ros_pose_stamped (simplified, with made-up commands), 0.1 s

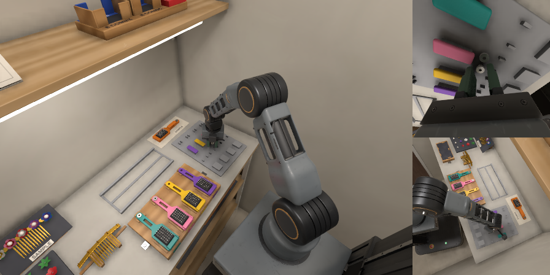R 516 -164 30, 1 0 -100, -77 -64 -1, 25. Base. Camera 89 321 759, 47 -49 -73, -71 -70 1
pose: {position: {x: 0.5160, y: -0.1637, z: 0.0301}, orientation: {x: -0.905, y: 0.426, z: -0.005, w: 0.003}}
gripper: {position: 0.0245}
base: {forward: 0.0000, left: 0.0000, turn_left: 0.000}

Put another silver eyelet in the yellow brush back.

pose: {position: {x: 0.5158, y: -0.1640, z: 0.0295}, orientation: {x: -0.905, y: 0.426, z: -0.005, w: 0.003}}
gripper: {position: 0.0000}
